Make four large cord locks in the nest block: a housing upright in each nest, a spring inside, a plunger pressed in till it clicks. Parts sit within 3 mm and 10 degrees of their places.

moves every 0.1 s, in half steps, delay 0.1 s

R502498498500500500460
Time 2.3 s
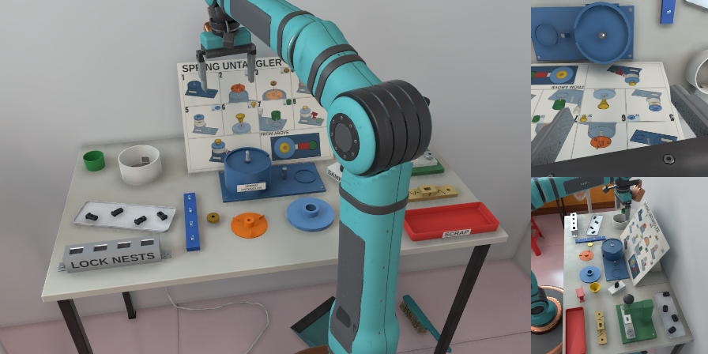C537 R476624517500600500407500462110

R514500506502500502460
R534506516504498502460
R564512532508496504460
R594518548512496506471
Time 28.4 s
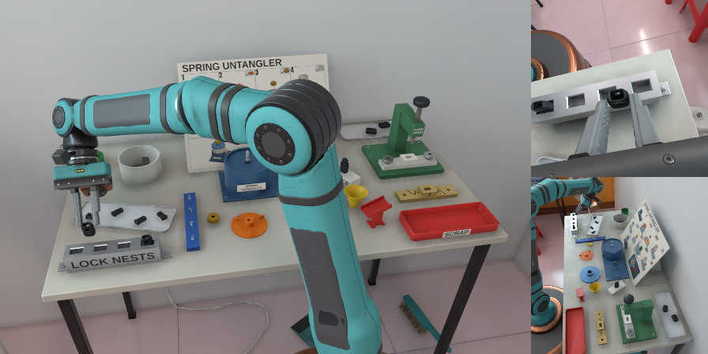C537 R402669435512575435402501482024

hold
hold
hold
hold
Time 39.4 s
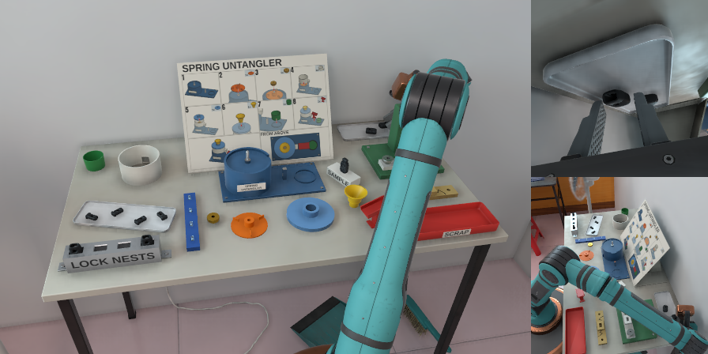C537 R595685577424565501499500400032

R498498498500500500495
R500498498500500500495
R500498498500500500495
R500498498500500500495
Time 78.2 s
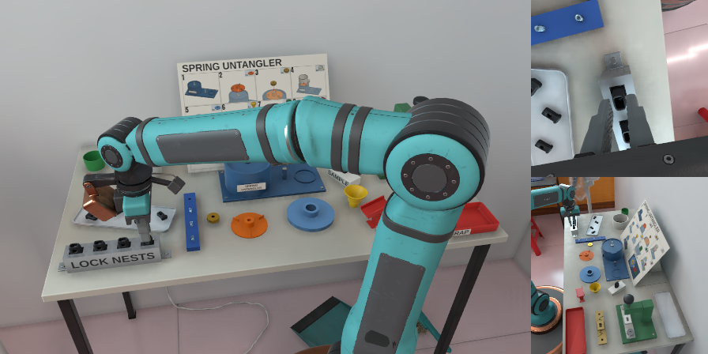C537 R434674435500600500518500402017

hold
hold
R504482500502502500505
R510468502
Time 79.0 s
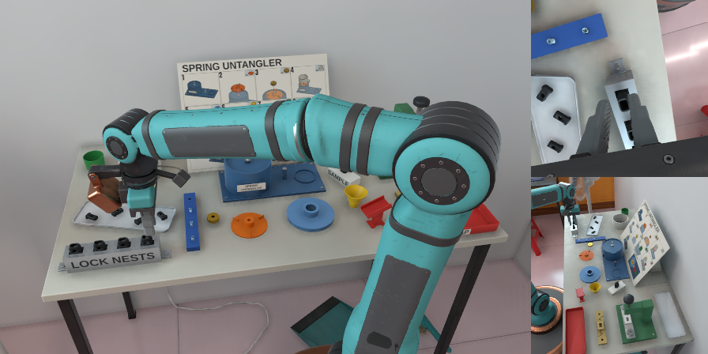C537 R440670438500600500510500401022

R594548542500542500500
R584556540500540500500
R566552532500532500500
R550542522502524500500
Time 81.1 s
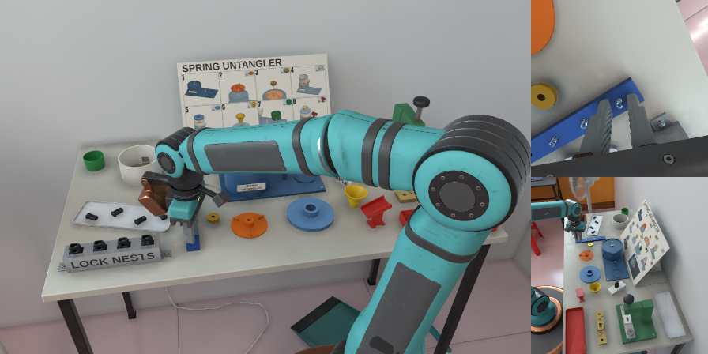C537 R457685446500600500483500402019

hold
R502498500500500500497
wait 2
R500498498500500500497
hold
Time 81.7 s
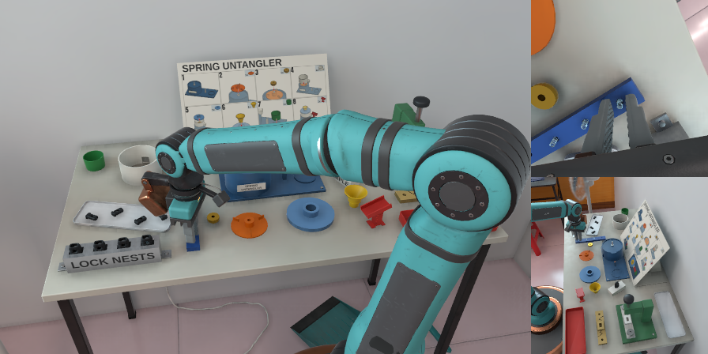C537 R457685446500600500483500402013

R500498498500500500497
hold
R502498500500500500497
hold
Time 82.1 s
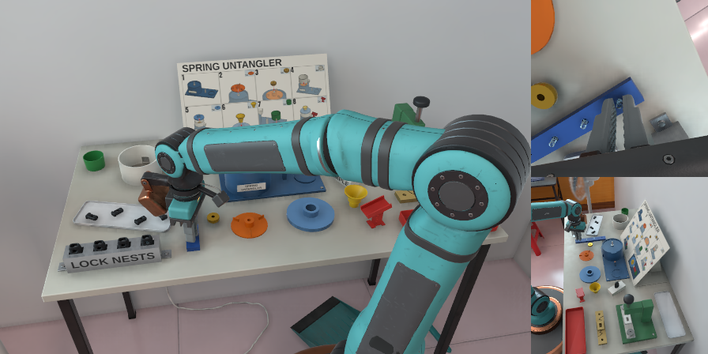C537 R457685446500600500483500402006

hold
hold
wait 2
R502482498
R498464498
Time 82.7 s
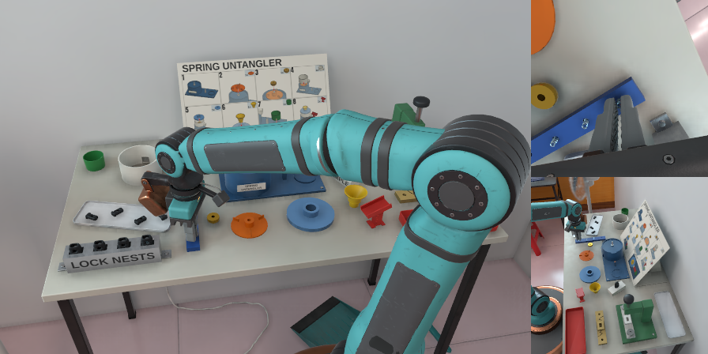C537 R457685446500600500483500402006

R484446496500496500500
R464434496500490500500
R434426492500482500500
R404424486502474500500
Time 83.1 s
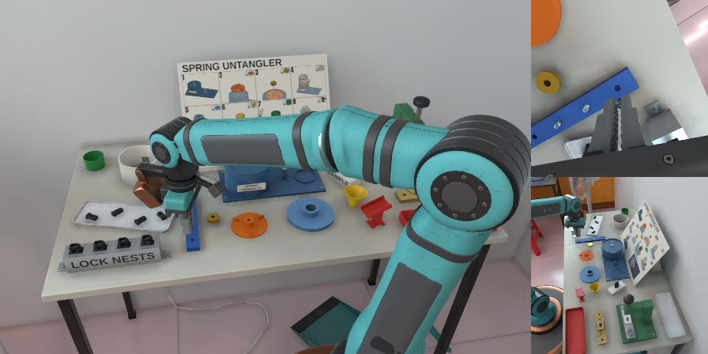C537 R454678446500600500485500401006

R376432470502466500500
R362448456500462500500
R366472446500464500500
R382490440498468500500
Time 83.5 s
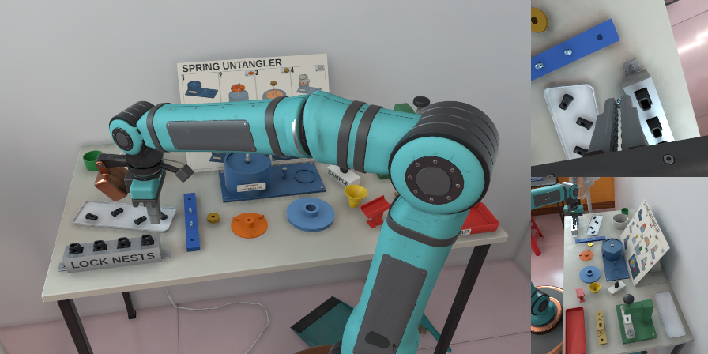C537 R434668441500600501504501400006

R408502446498474502500
R432506454498480502500
R460506470
hold
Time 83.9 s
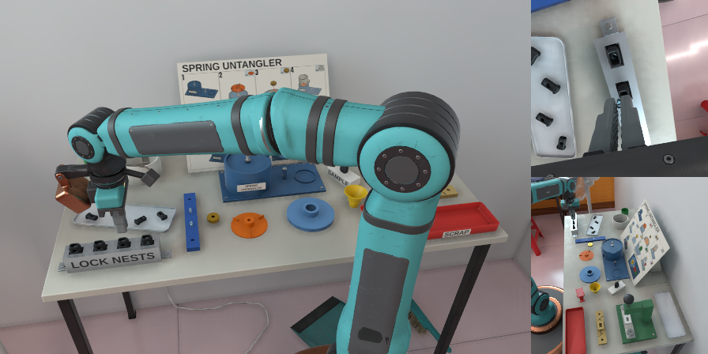C537 R421669433500600500517500401006

hold
hold
hold
R508502502
R514506502
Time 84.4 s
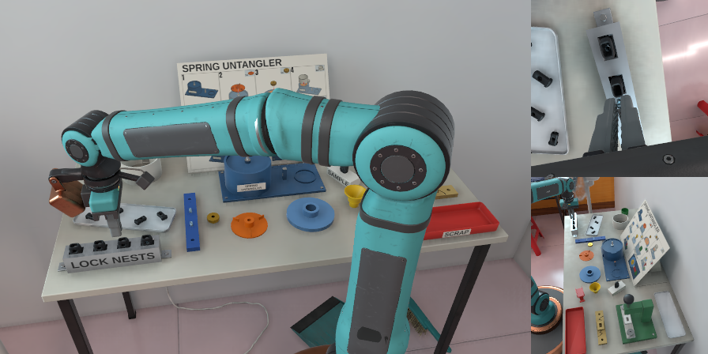C537 R420669432500600500517500402006

R516508504
R512508502
R508510500
R504510500
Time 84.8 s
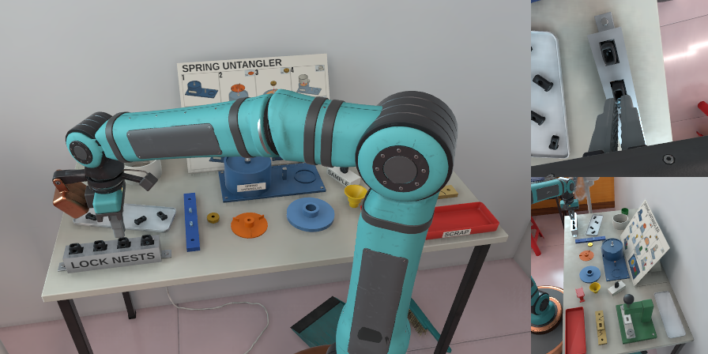C537 R422670433500600500517500402006

R504510500
R502512500
R502512498
R502512498
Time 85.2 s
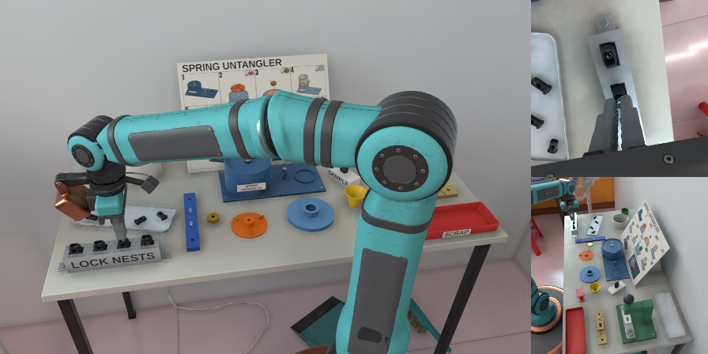C537 R422673433500600500517500402006

hold
hold
hold
hold
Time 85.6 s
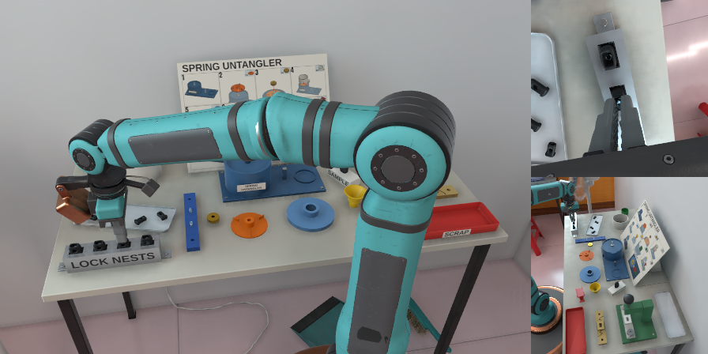C537 R422674433500600500517500402006

R502498500500500500511
hold
hold
hold
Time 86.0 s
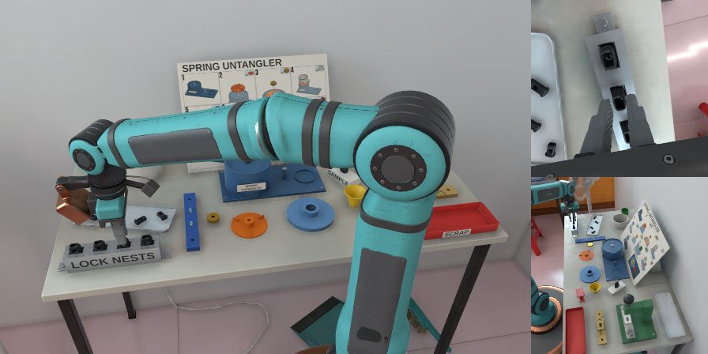C537 R422674433500600500517500402017

hold
hold
hold
hold
R504482500500500500505
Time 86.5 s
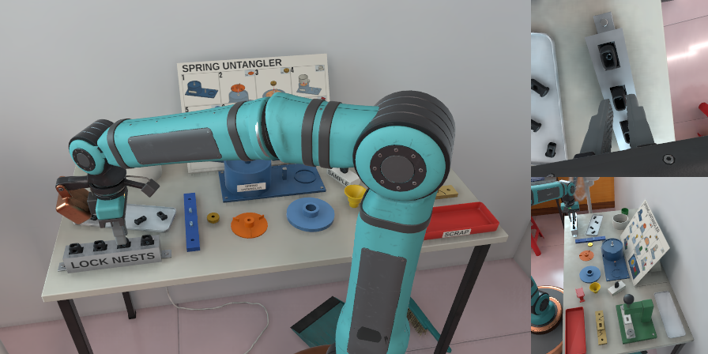C537 R422674433500600500517500402017

R508468504
R524462522500502500500
R546466542500506500500
R572482568500510500500
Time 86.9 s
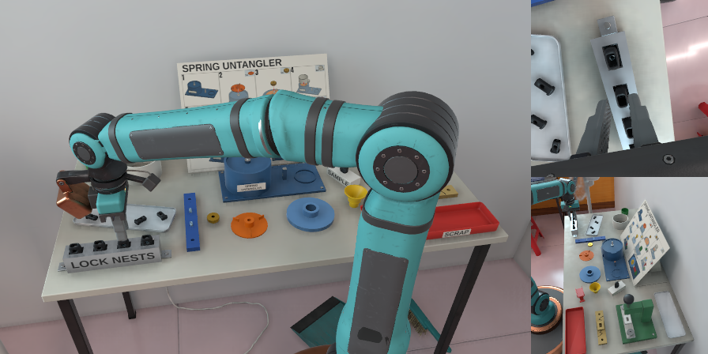C537 R423671435500600500517500401022

R594500584500514500500
R610524588502516500500
R618542586502518500500
R612550574502516500500
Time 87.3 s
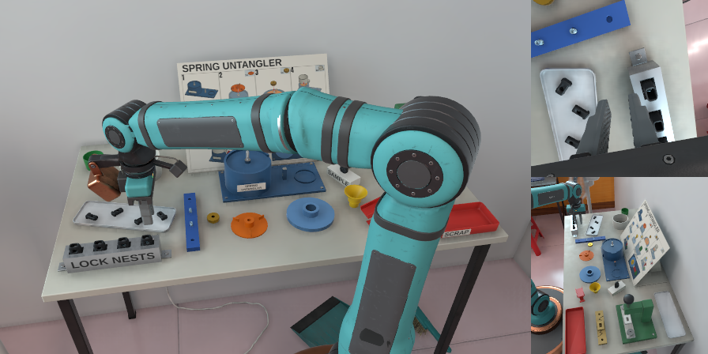C537 R439672448500600500509500400022

R602552562500516500500
R582546546500512500500
R564536534502510500500
R540522520502506498500
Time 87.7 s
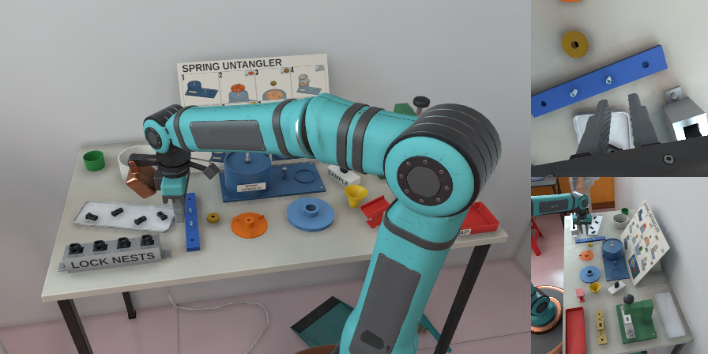C537 R451679456499600499502499400022

R522512510
hold
hold
hold
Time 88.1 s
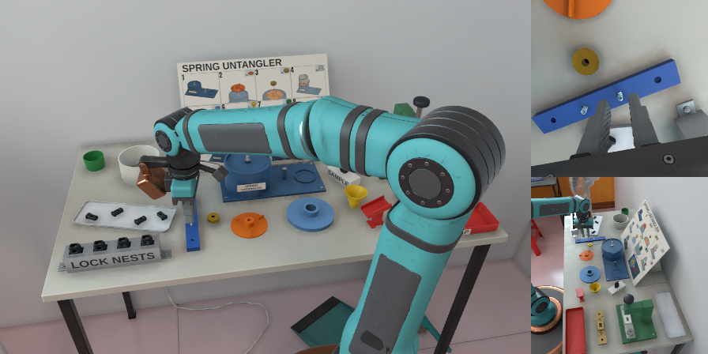C537 R455681458500600500500500400022

hold
R502504498500500500497
R502510498
R502516498
R502518498
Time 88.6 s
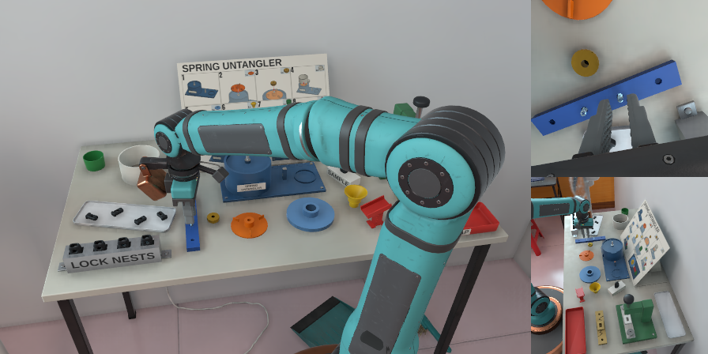C537 R455682458500600500500500400019

R502518498
R502514498
hold
hold
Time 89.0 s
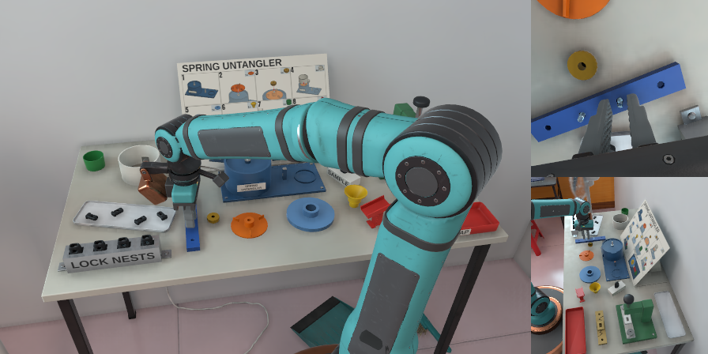C537 R455685458500600500500500400019

hold
hold
R500498498500500502497
hold
R500498500500500500497
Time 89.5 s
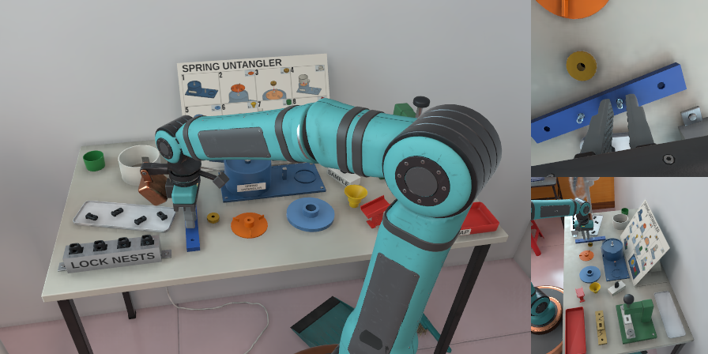C537 R455685458500600500500500400016

R502498500
R502498500500500500497
hold
R502498498500500500497
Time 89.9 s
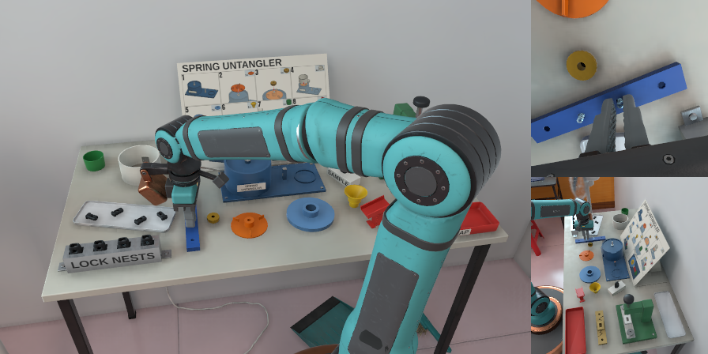C537 R455685458500600500500500400010

hold
hold
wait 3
R502484498
R498468496
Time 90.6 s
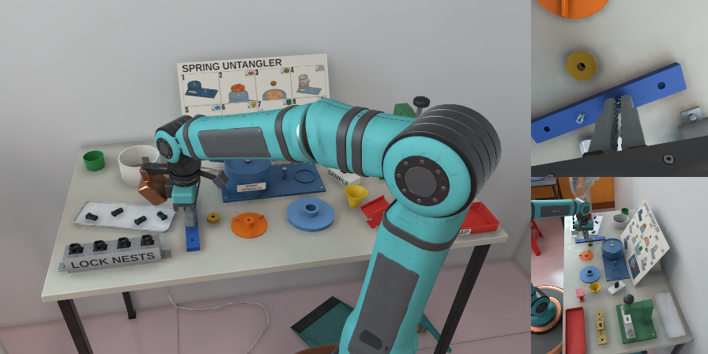C537 R455685458500600500500500400006

R484450488500498502500
R466442476500496502500
R436440458500492502500
R408444442500490500500
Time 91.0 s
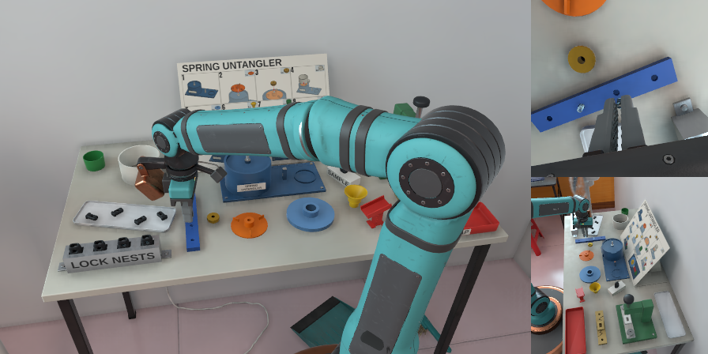C537 R453680457500600500501500400006

R382448430500488500500
R366454424500486500500
R358458422500486502500
R356464424500484502500
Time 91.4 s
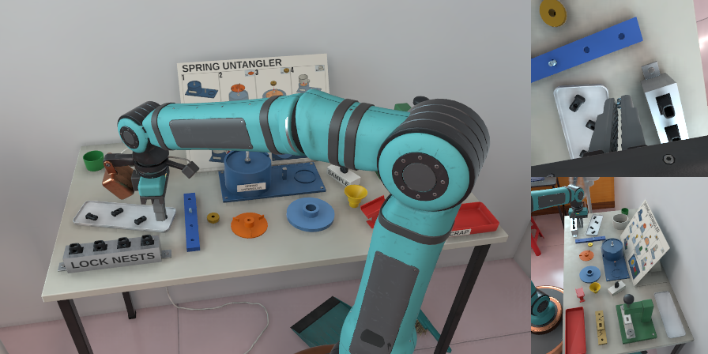C537 R435671446500600500508500400006

R366478424500486502500
R382490428500486500500
R406502438498490500500
R432504450498492500500
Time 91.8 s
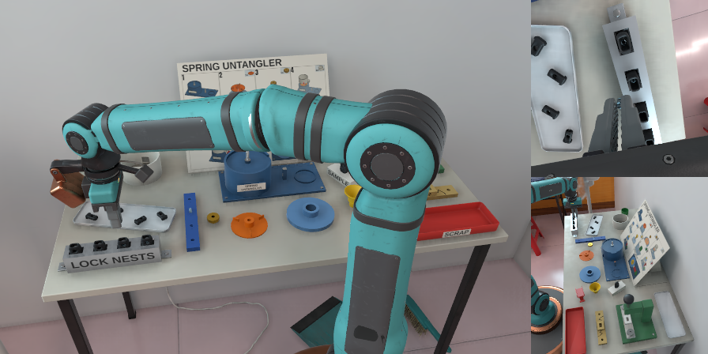C537 R417668437500600501514501401006

R458504468
hold
hold
hold
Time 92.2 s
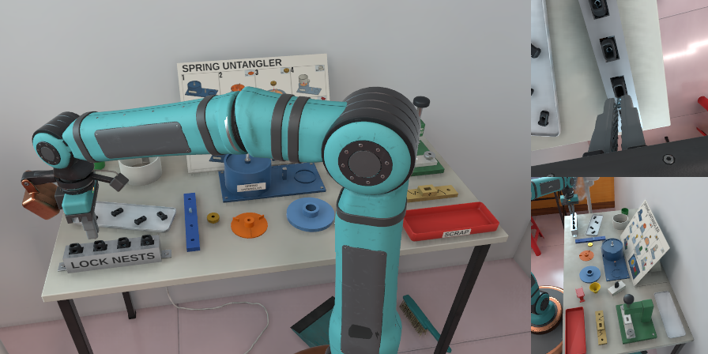C537 R408669430500600500518500402006

hold
R510502500
R518504502
R520508502
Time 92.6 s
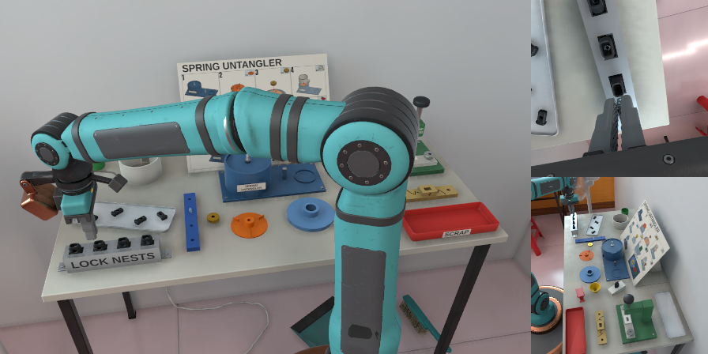C537 R408670430500600500518500402006

R514508502
R508510500
R504510500
R502510498
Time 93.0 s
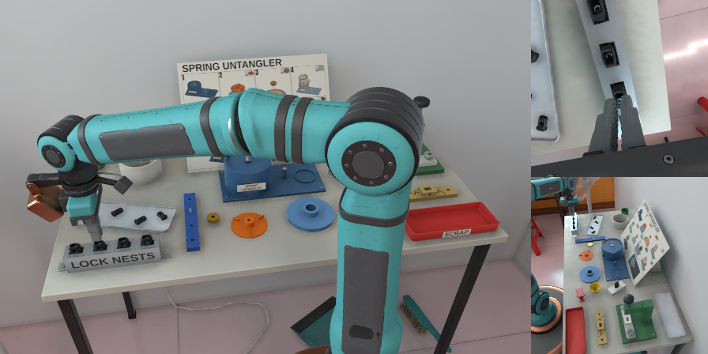C537 R410671431500600500518500402006

R502512498
R502512498
R502512500
hold
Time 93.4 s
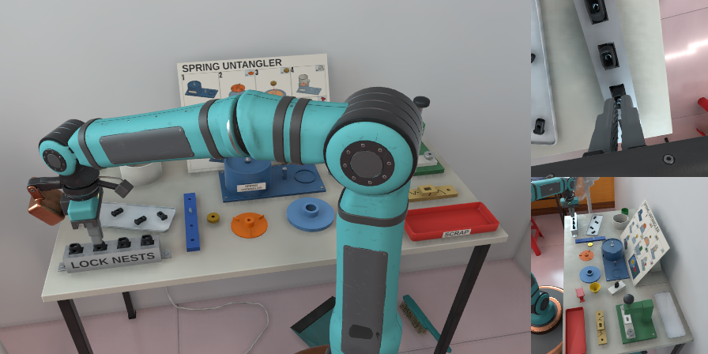C537 R410673431500600500518500402006

hold
hold
R502498498
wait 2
R502498498500502500511
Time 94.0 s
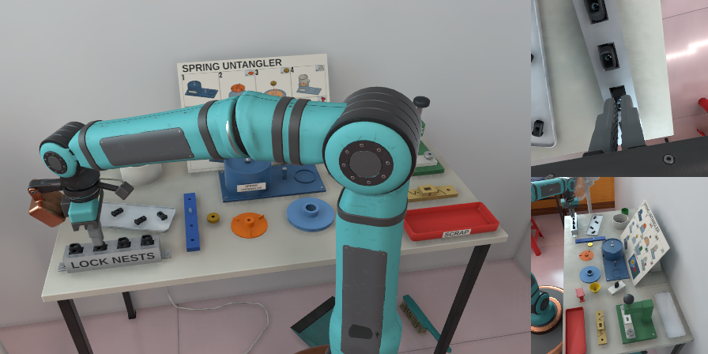C537 R410674431500600500518500402006

hold
hold
hold
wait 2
R504480502500500500505
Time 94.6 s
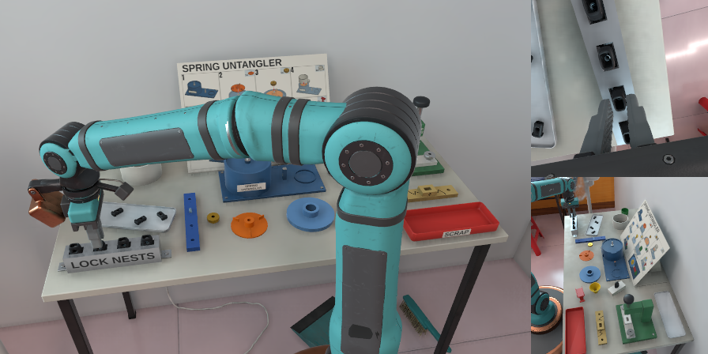C537 R410674431500600500517500401017

R508466506
R526460526500504500500
R548468548502510500500
R574484576502516500500
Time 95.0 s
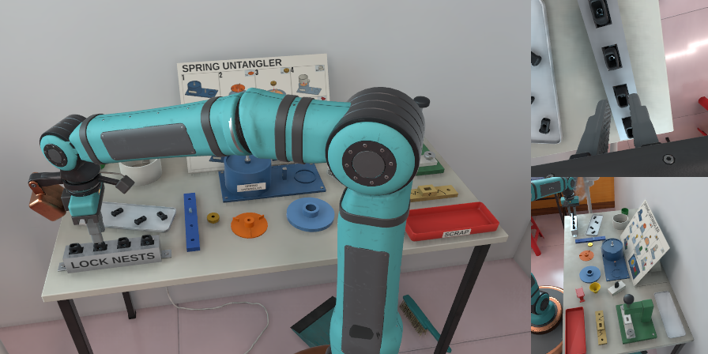C537 R412670433500600500515500401022

R596500596502522500500
R612516606500526500500
R620528610500528500500
R624538608500528500500
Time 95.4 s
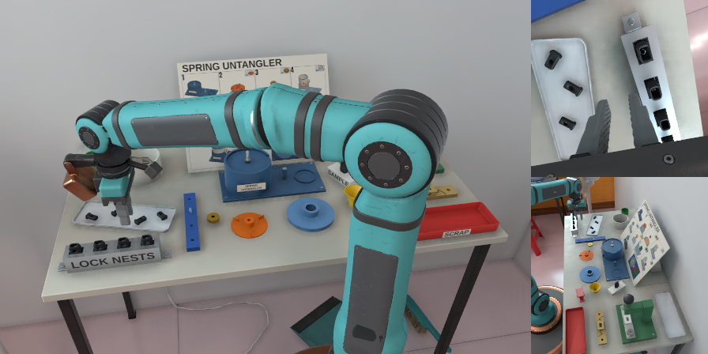C537 R427671448500600500503500400022

R624542604502528500500
R618544596502526500500
R606540584502524500500
R586532568502518500500
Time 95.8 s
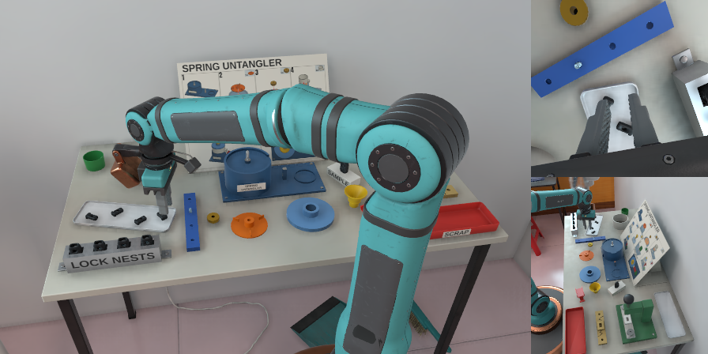C537 R442677462500600500491500400022

R564524550502514500500
R540514532
R522508516
hold
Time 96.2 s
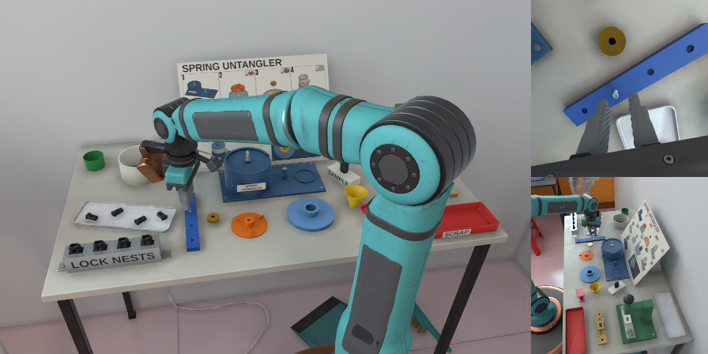C537 R452681470499600500483500401022

hold
hold
hold
R502504498500500500497
R502510498
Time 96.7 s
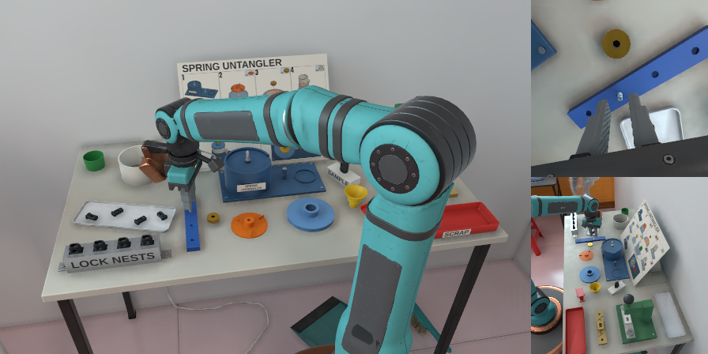C537 R453681470500600500483500401019

R502516498
R502518498
R502516498
R502512498
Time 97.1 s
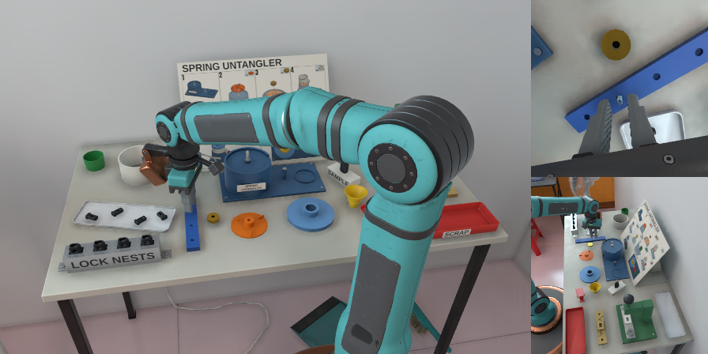C537 R453684470500600500483500401019

R502508498500500500497
hold
hold
hold
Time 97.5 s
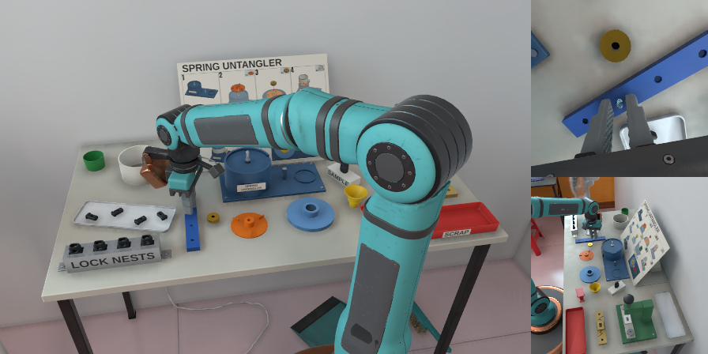C537 R453685470500600500483500401016

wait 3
R502498500500500500497
hold
R502498498500500500497
hold
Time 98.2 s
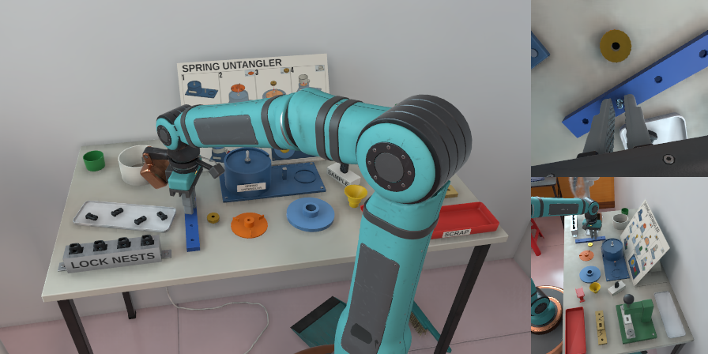C537 R453685470500600500483500401010

R502496498500500500497
hold
hold
hold
hold
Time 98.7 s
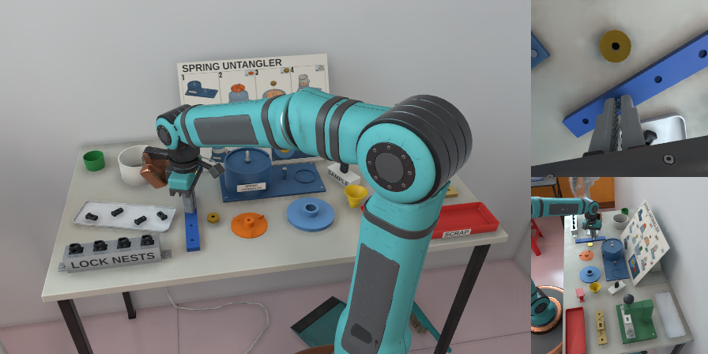C537 R453685470500600500483500401006

hold
R500482498
R498466496
R484448486500498500500
R466440472500494500500
R434438452500488500500
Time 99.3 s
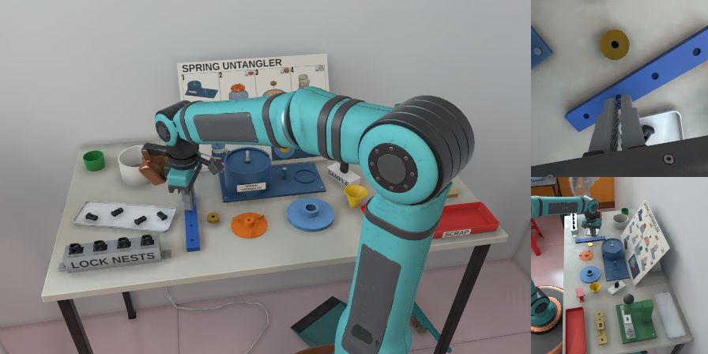C537 R452681469500600500483500401006

R408440432500484500500
R384448414500480500500
R370456404500478502500
R362464398498476502500
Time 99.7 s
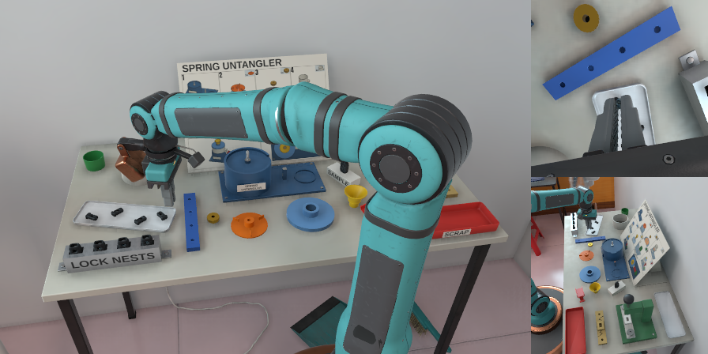C537 R438672460501600501491501400006

R360470396498474502500
R358478394498474502500
R362484394498474502500
R370494400498478500500
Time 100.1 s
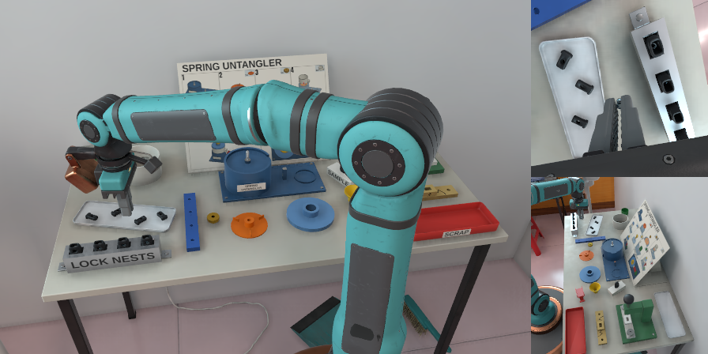C537 R420668446500600501503501400006

R384502410498480500500
R408506428500484500500
R432508444500488502500
R458504464500492502500
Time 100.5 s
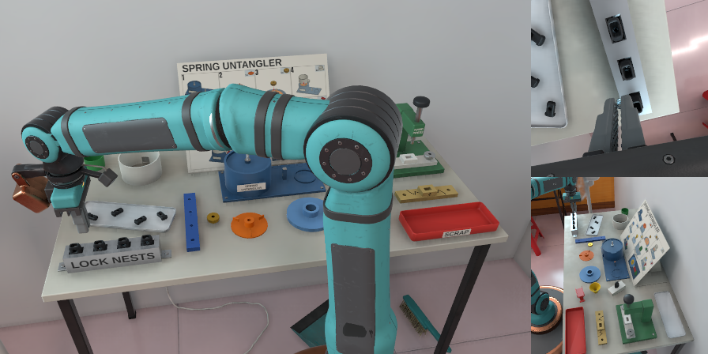C537 R401668433501600500514500401006

hold
R492500492
hold
hold
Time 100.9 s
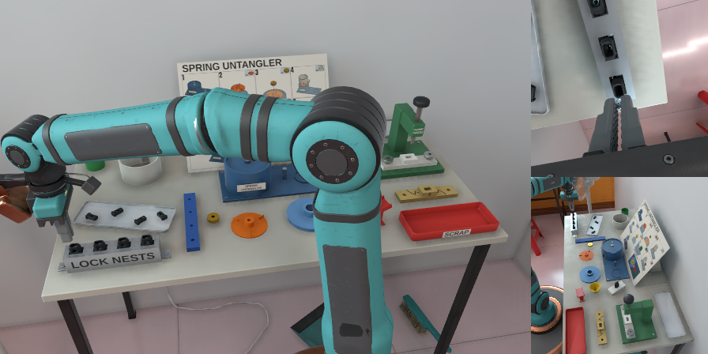C537 R395669428500600500518500402006

hold
R510500500
R516504500
R518508502500502500500
R514508500
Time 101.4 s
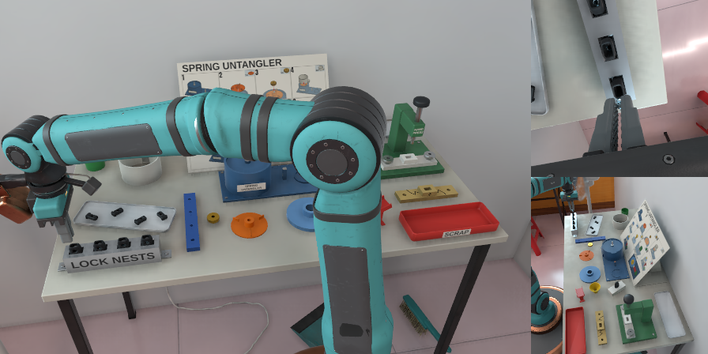C537 R396670428500600500518500402006

R508510500
R504508500
R502510500
R502512500
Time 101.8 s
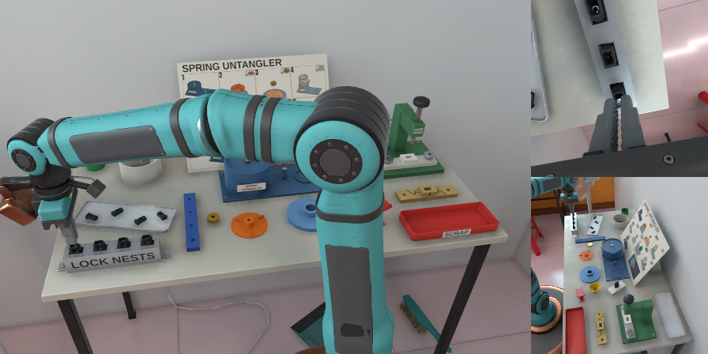C537 R397671428500600500517500401006

R502512498
R502512498
hold
hold
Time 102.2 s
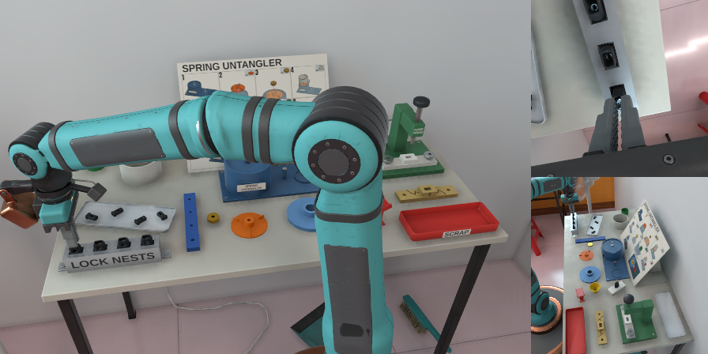C537 R397674428500600500517500401006

hold
hold
R502498500500500500511
hold
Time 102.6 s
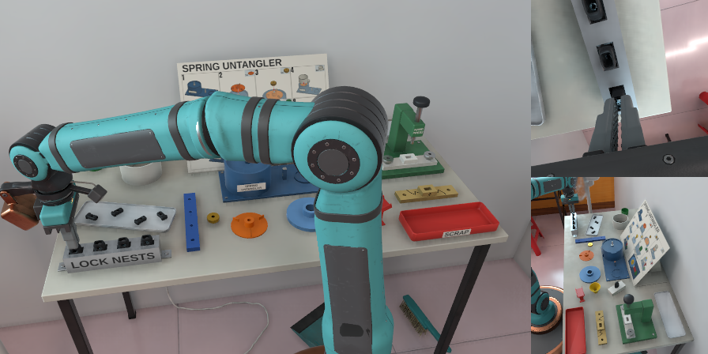C537 R397674428500600500517500401006

hold
hold
hold
hold
